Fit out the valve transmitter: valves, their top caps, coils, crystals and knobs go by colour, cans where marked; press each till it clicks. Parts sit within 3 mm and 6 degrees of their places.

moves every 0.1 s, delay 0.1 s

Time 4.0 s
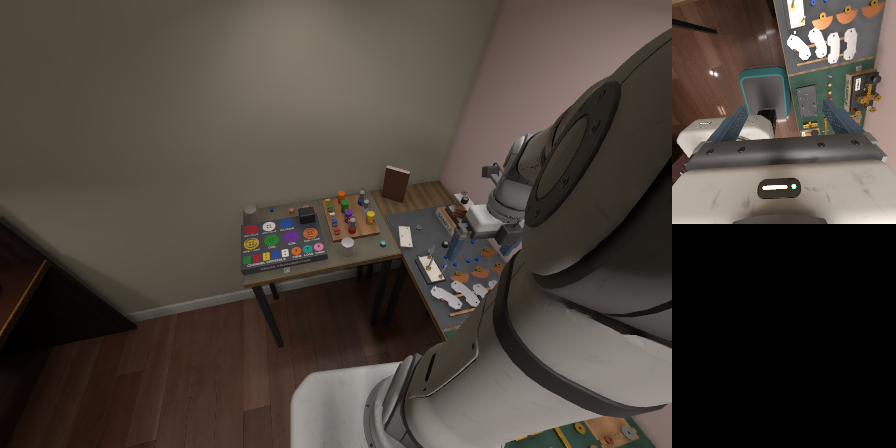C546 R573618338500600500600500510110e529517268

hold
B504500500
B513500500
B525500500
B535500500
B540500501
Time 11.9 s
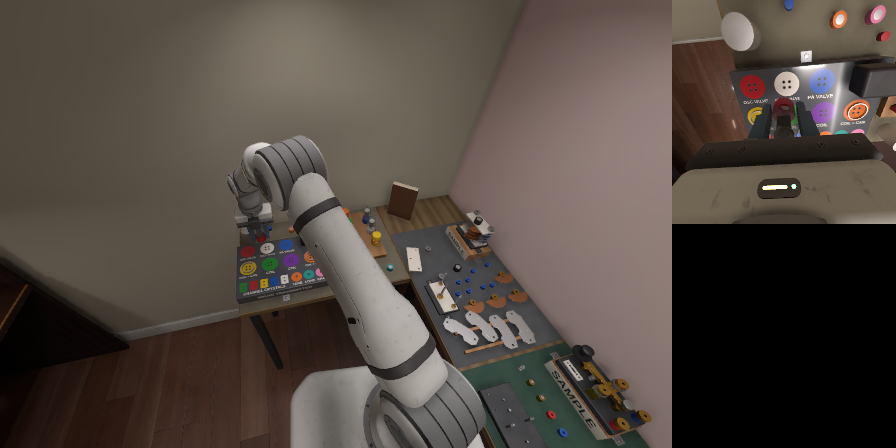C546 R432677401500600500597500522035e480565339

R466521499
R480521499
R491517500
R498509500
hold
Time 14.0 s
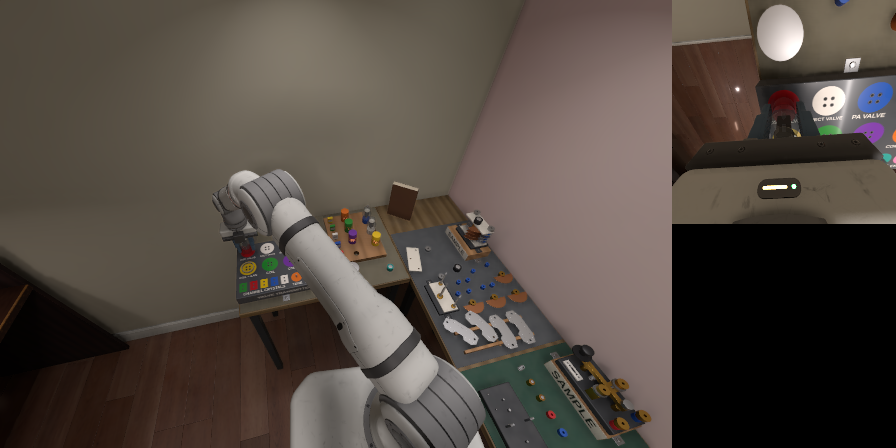C546 R418692401500600500597500522035e469583342

R501510499
R501512499
R501512499
R501513499
R501515499
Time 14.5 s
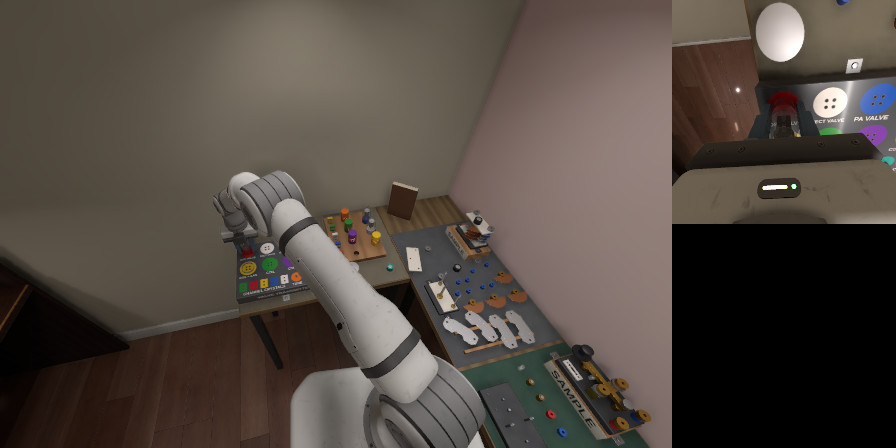C546 R418694401499600501597500522035e468584342

R501517498
R502519498
R502520498
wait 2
R501511499499500499507
R500503500499500499510
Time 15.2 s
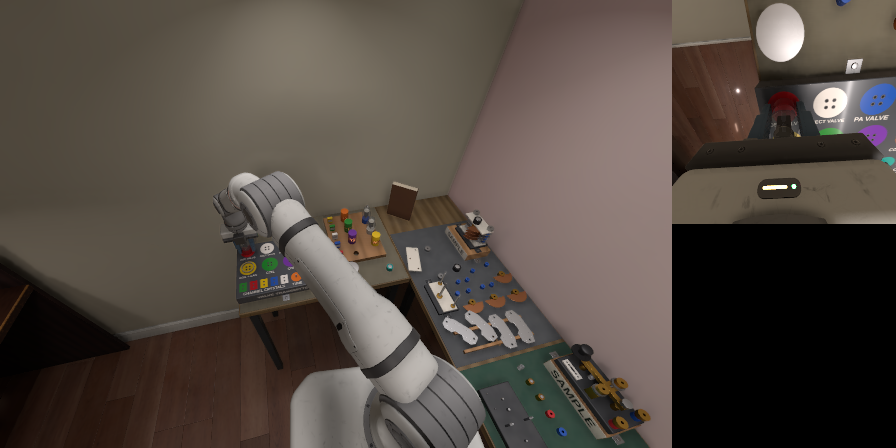C546 R418694402499600501597500522035e468584342

R500501500
R500500500
hold
hold
hold
R500488500
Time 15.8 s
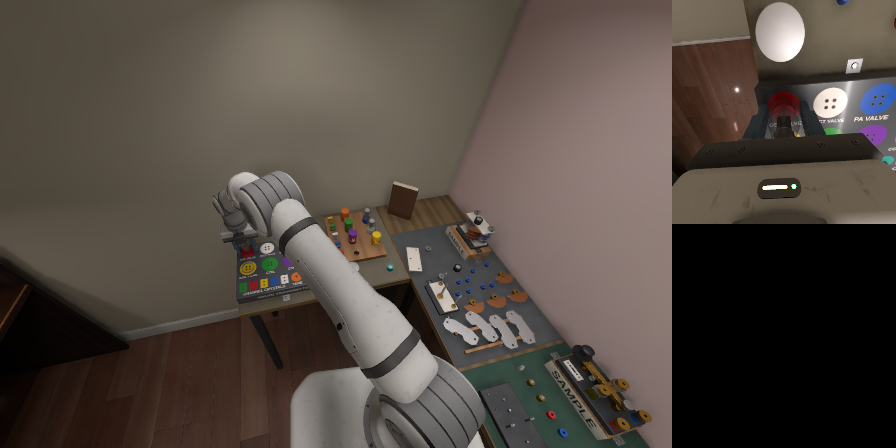C546 R419694401500600500597500522045e469584341

R500474500
R500460500
R501455499
R502459500
R506468501
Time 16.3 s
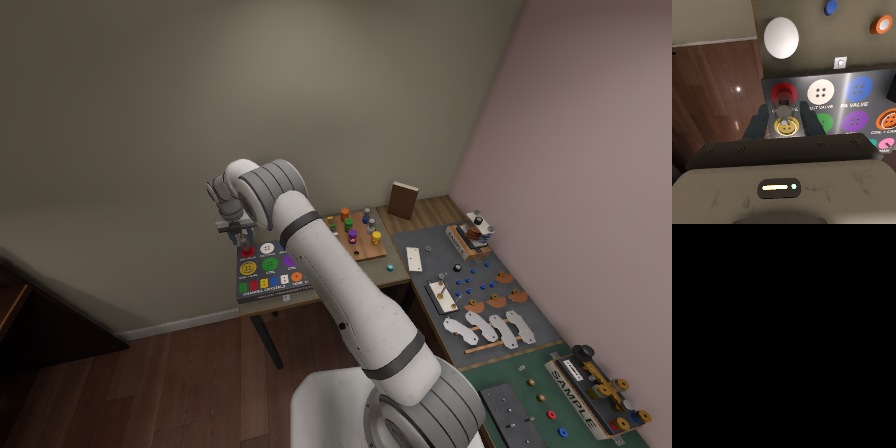C546 R419677401500600501597500522045e472572338

R518478505
R532484509
R545490511
R551495512499500500503
R554499513
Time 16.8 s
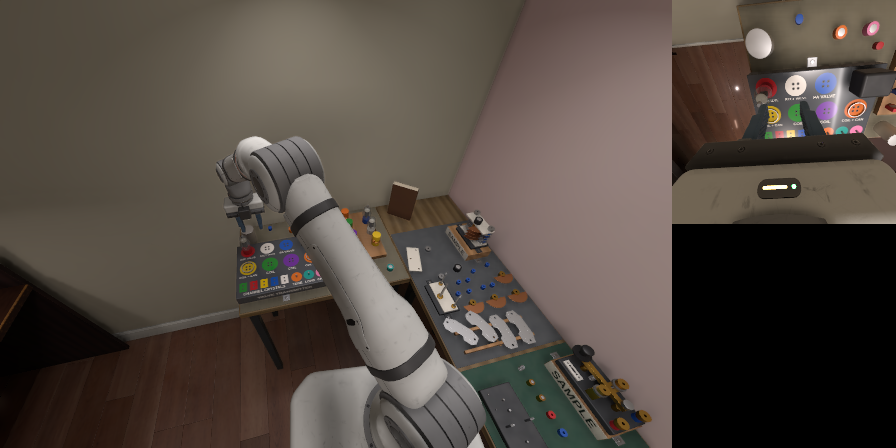C546 R434667405500600500597500523045e483562339

R554501513500500500505
R554501513
R553501513
R553502514
R554503513500500499503
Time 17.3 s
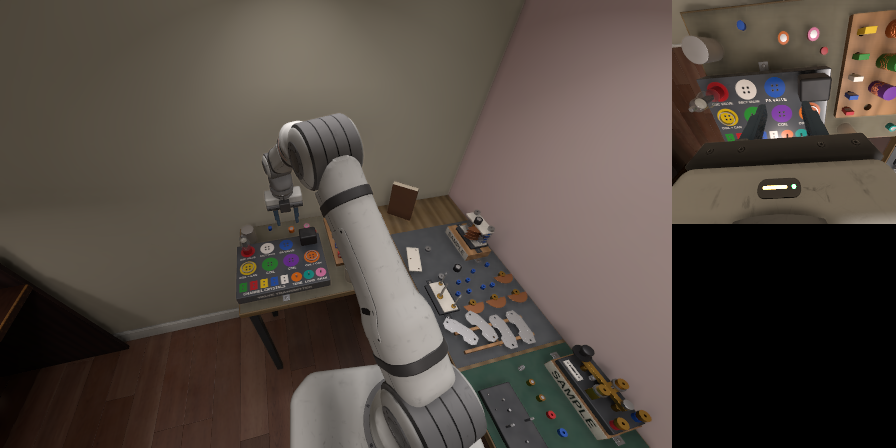C546 R463667412499600500597501523050e498556342

R554502513
R553501513
R553502513
R554502513
R554502513
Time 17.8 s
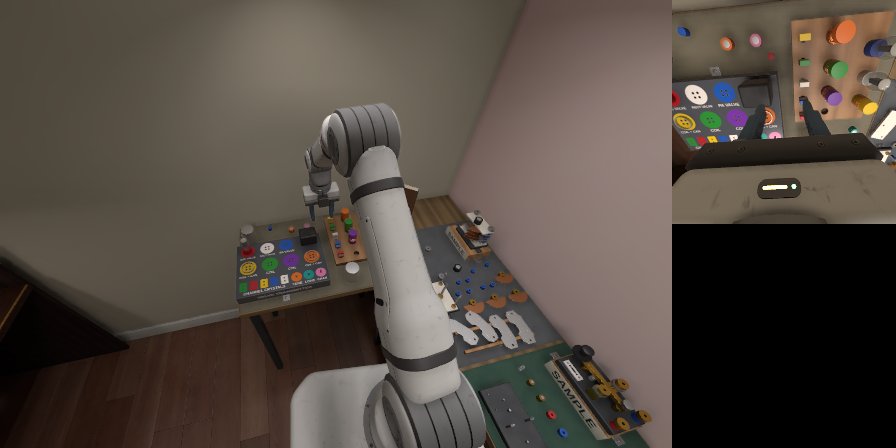C546 R492669419500600500597500523053e512555346

R553503513
R553504514
R553505514500501500500
R550508512
R544512510
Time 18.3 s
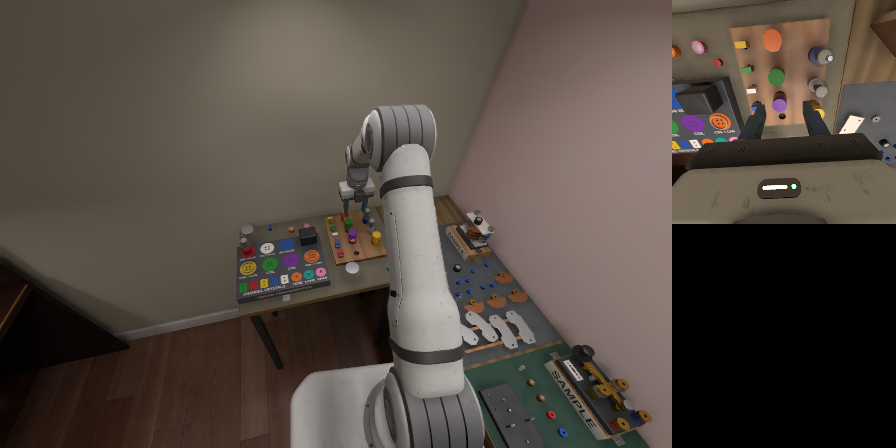C546 R521671426500600500598500522053e527558351

R530513508
R517513504
R506508501
R502503500
hold
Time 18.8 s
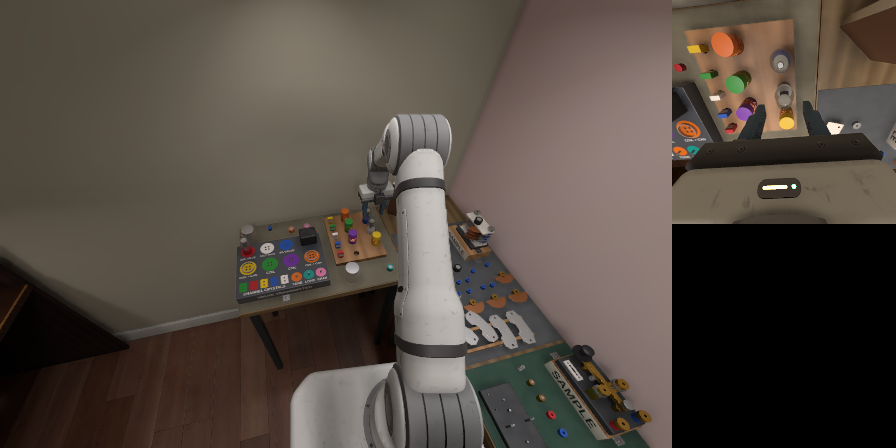C546 R532677428500600500598500522053e531562354

hold
R500510500
R500520500
R500530500
R500533500500500500492
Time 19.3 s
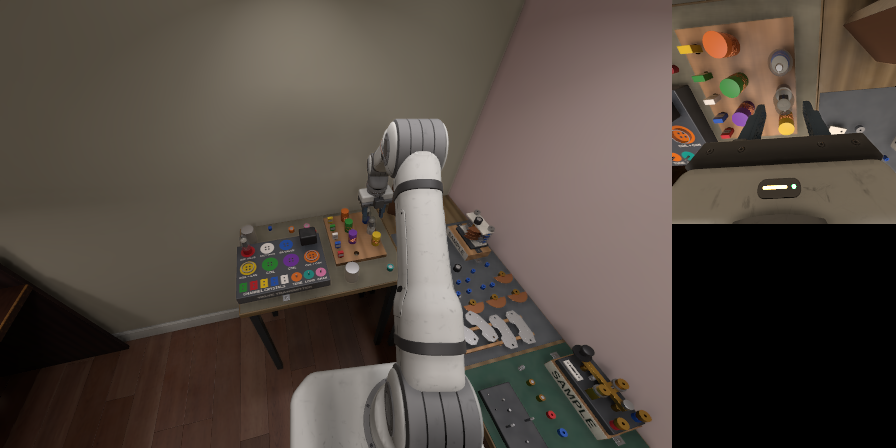C546 R532684428500600500598500522053e531567356

R500529499
R500520500
R500509500
R500502500
hold
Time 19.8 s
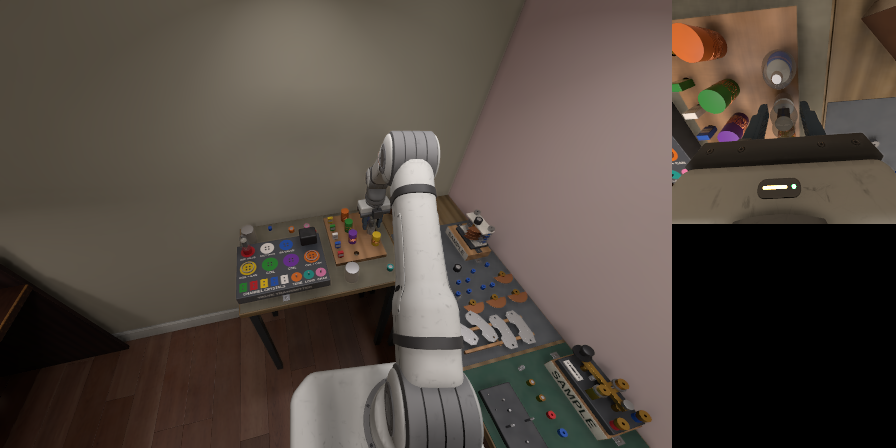C546 R532694428500600500598500522045e531572359

R500500500500500500479
R500500500
hold
hold
hold
hold
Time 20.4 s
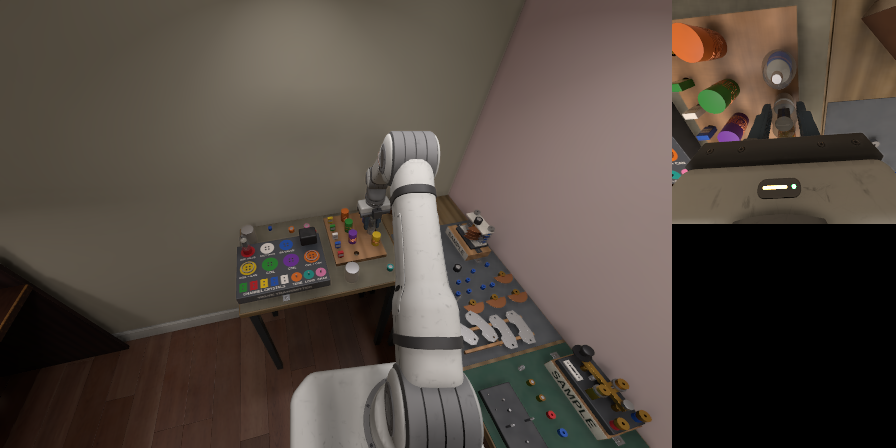C546 R532694428500600500598500522035e531572359

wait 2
R500488500
R499476499
R492465497
R482461495
R469465492
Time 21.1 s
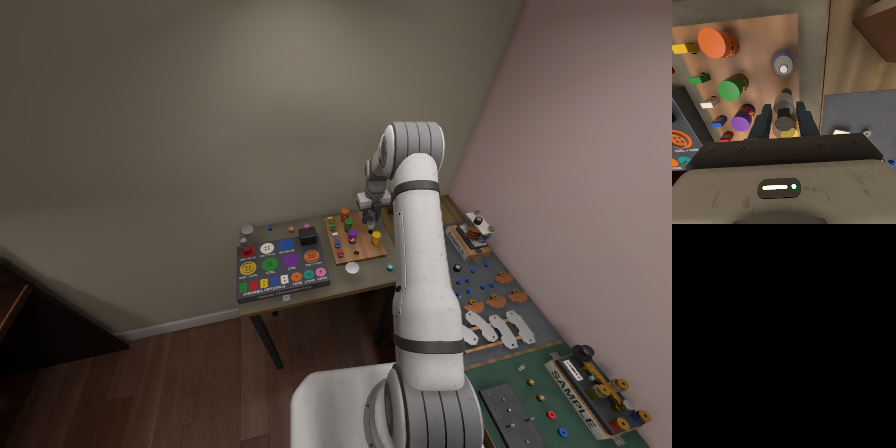C546 R529681427500600500598500522035e529564354

R459473489
R453482488
R450487488
R449492487
R449495487
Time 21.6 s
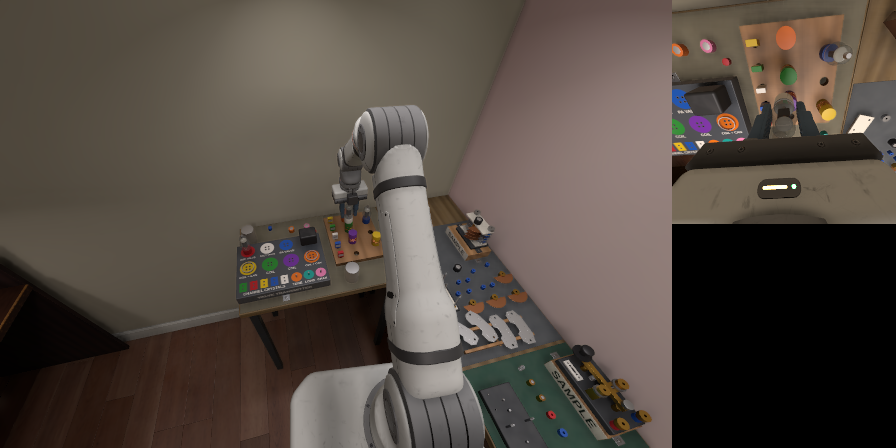C546 R507671422500600500598500522035e519557349

R449496487
R449497487
R449497487
R449497487
R449497487
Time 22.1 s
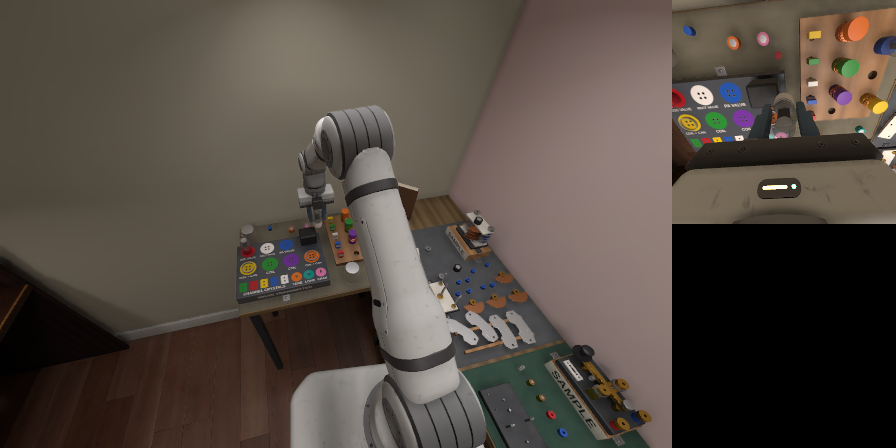C546 R479670415500600500598500522035e505556345

R449497487
R449499487
R449502487
R450508487
R453513488
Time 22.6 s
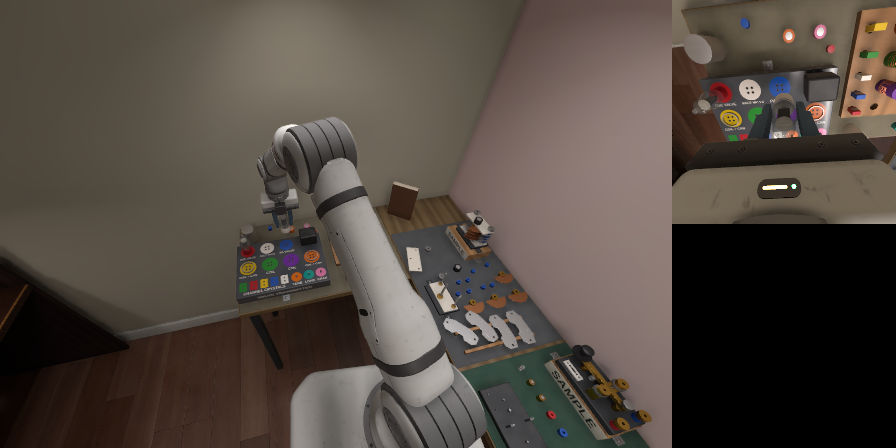C546 R449670408500600500598500522035e488561341

R461522490
R470528493
R483527496
R493520498
R499509499
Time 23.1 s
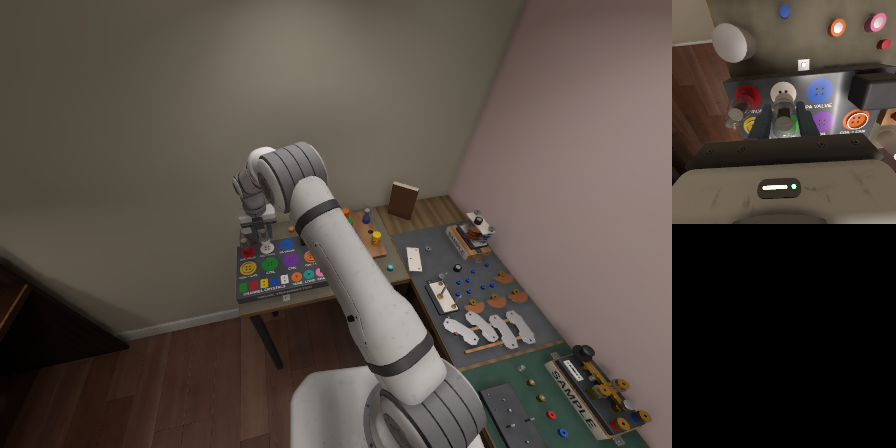C546 R435682405500600500598500522035e479571342

hold
R500500500
R501500500
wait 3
R500499500
hold
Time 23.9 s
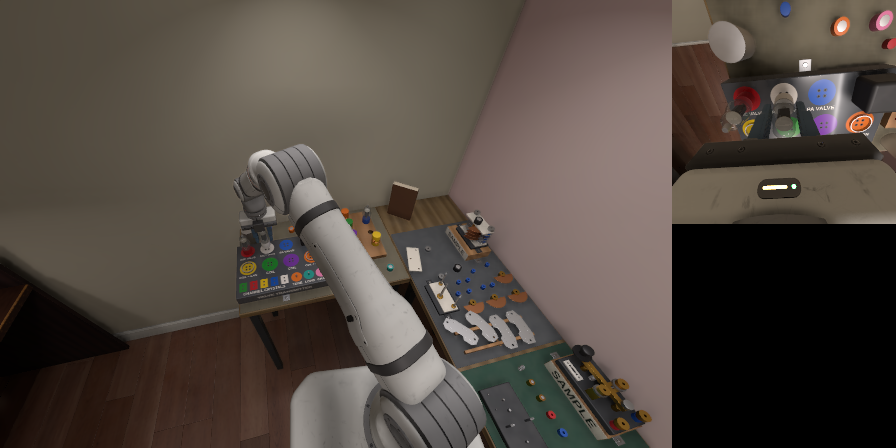C546 R435683405500600500598500522035e479571342

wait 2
R501501500
R501503500
R500505500
R500505500
R500505500
R500505500
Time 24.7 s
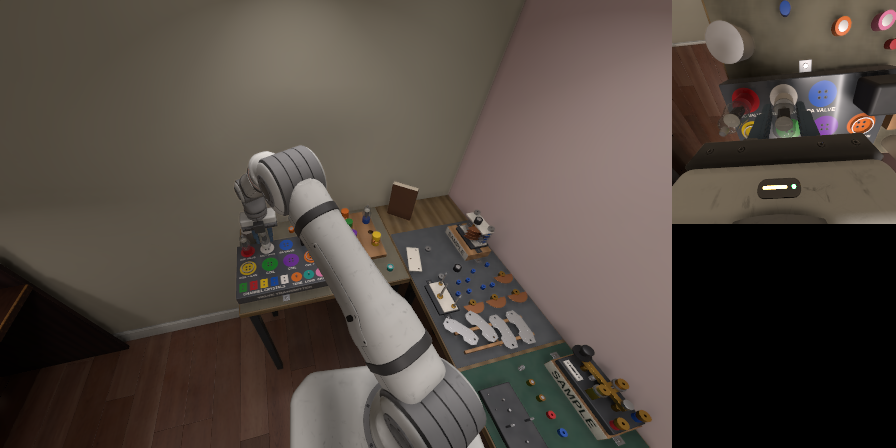C546 R435685405500600500598500522035e479572343

R500506500
R500506499
R500507499
R501509499
R501510499500500500500
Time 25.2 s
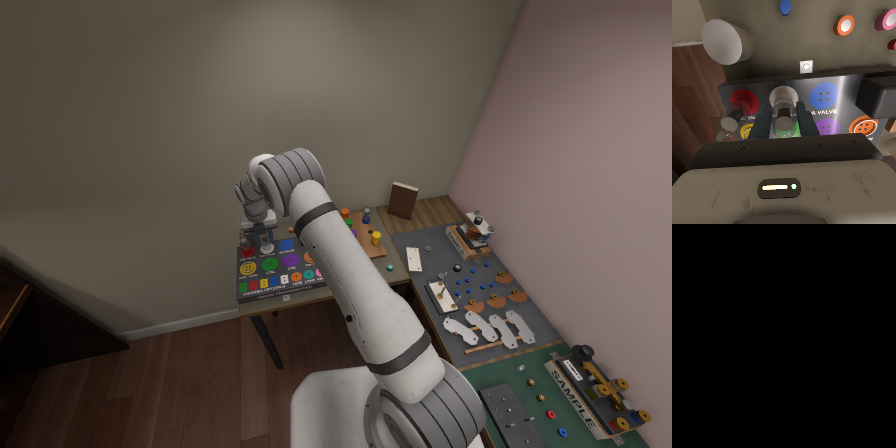C546 R435687405500600500598500522035e478574344

R501512499
R501514499
R501516499
R501518499
R501518498
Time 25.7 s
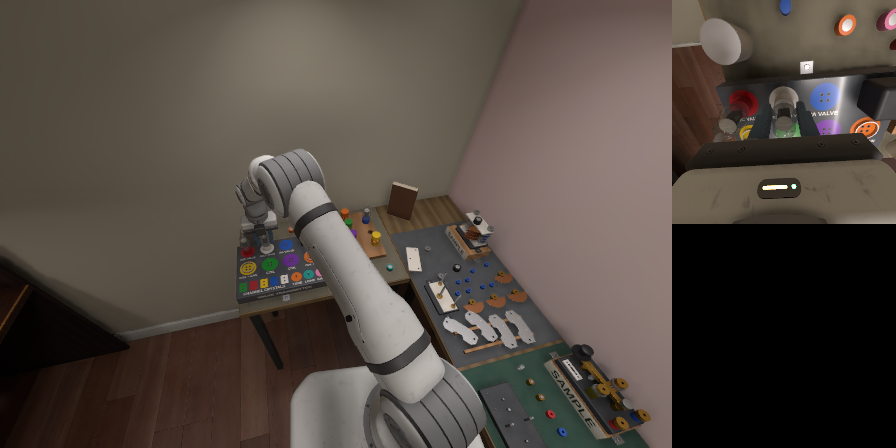C546 R435689405499600501598501522035e478574344

R502517498
hold
hold
R501509499499500499507
R501502500499500499510
R501500500
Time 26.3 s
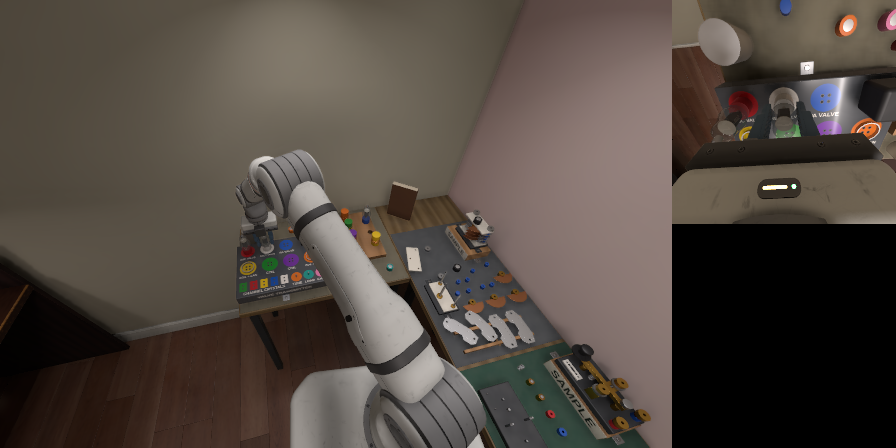C546 R435689405500600501598500522035e478574344

hold
hold
hold
hold
hold
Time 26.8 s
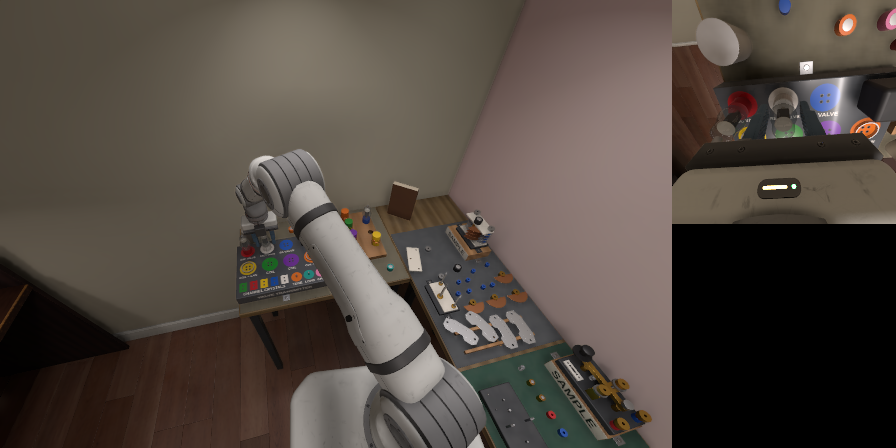C546 R436689405500600500598500522045e478574344

R500488500
R500475500
R500465499
R502464500
R509470504
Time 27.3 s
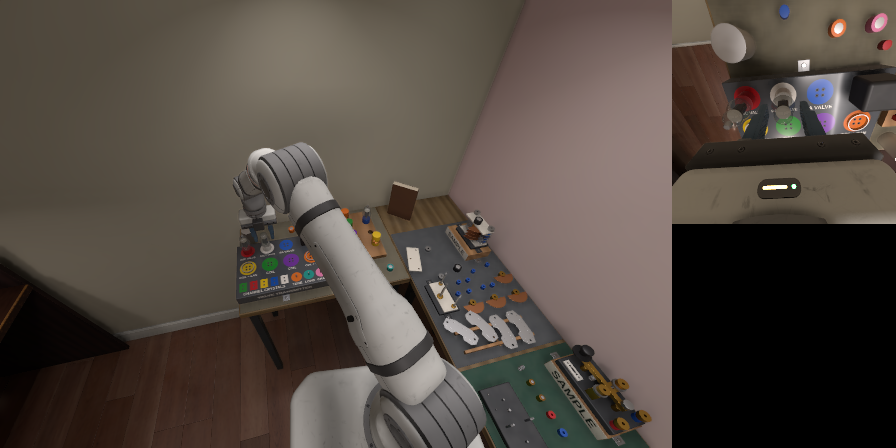C546 R435680405500600500598500522045e480569341

R520478508
R534486514
R544490518500500500503
R550494520
R551497521500500500505
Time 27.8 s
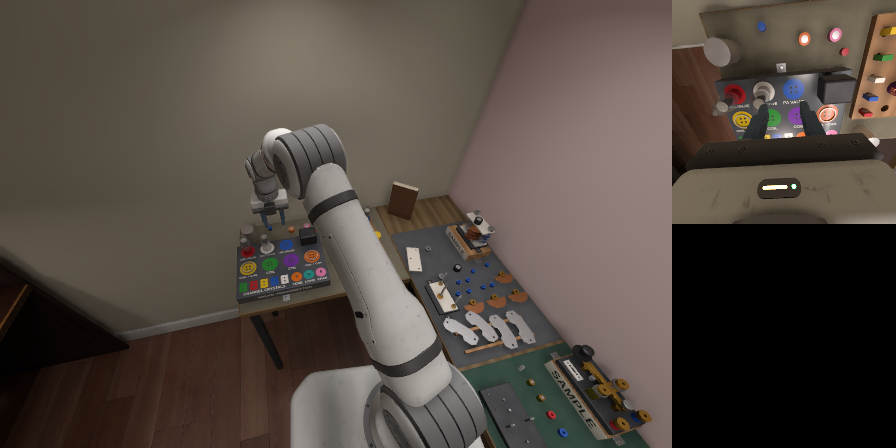C546 R452668411500600500598500522045e491560342

R551499521
R551500521
R552500521
R552500521500500500503
R551500521
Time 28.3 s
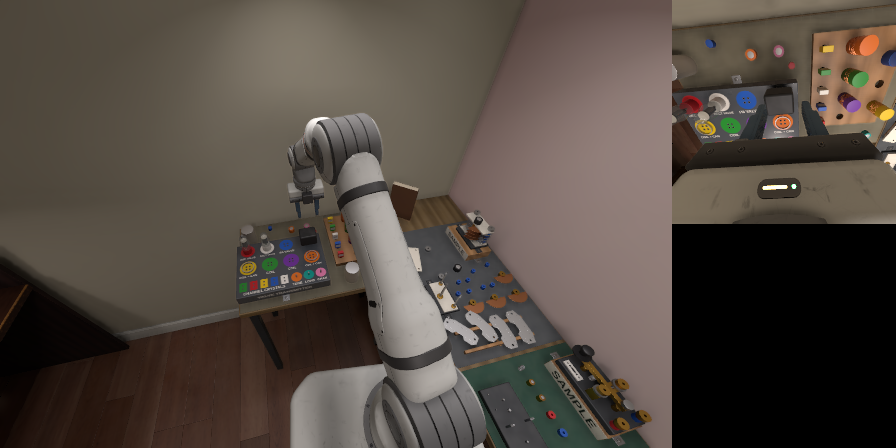C546 R477668421500600500598500522050e503559347

R551500521
R551501521
R551501521
R551502521
R550503521
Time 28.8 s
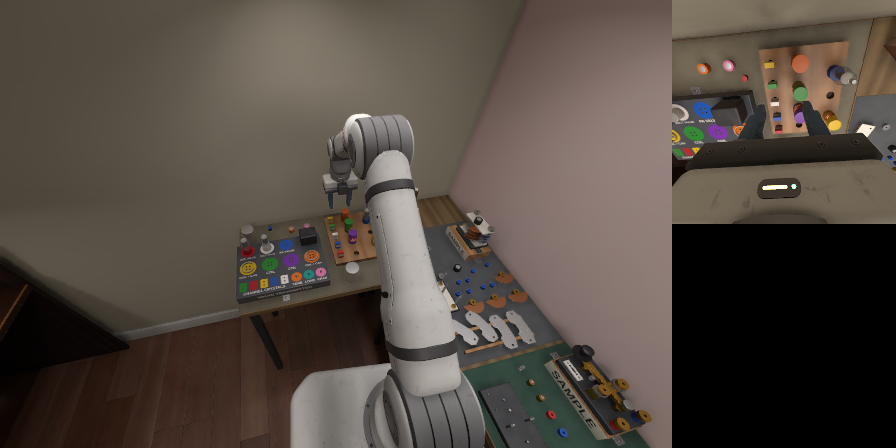C546 R507668434500600500598500522053e520564354

R547506520
R542510517
R530512513
R517512507
R507508503
